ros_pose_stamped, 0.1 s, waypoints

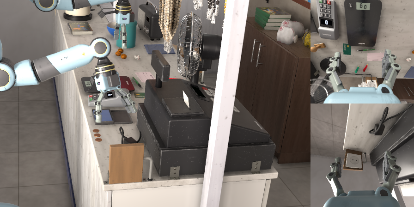R 490 -369 150, 20 -36 -91, 92 40 5, 104. L 615 241 198, 0 0 -100, 0 100 0, 104. Camera 209 -1853 889, 24 88 -41, 97 -23 7
right_pose: {position: {x: 0.4903, y: -0.3687, z: 0.1503}, orientation: {x: 0.539, y: 0.815, z: -0.097, w: 0.188}}
right_gripper: {position: 0.1040}
left_pose: {position: {x: 0.6146, y: 0.2413, z: 0.1983}, orientation: {x: 0.000, y: -1.000, z: 0.000, w: 0.000}}
left_gripper: {position: 0.1040}

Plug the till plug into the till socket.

right_pose: {position: {x: 0.5042, y: -0.3105, z: 0.1703}, orientation: {x: 0.591, y: 0.776, z: -0.100, w: 0.194}}
left_pose: {position: {x: 0.6141, y: 0.2408, z: 0.1980}, orientation: {x: 0.000, y: -1.000, z: 0.000, w: 0.000}}
